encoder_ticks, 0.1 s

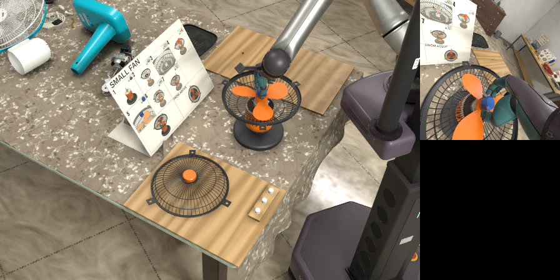R joints -20 59 59 112 86 -80 -38, 336 340 206, 0 0 -100, 96 -27 0, 38, tips 15 21 124, 24 73 125, 7 74 125, -10 40 66, -21 39 59. Torso joints 790. Base. Camera -839 946 1391, 64 -23 -74, -35 -94 -1
1824,2719,2722,3326,3021,1133,1619,38,15,21,124,24,73,125,7,74,125,-10,40,66,-21,39,59,790,0,0,2048

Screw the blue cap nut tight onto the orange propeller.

1932,2680,2732,3441,2823,1325,1408,38,15,21,124,24,73,125,7,74,125,-10,40,65,-21,39,59,790,0,0,2048
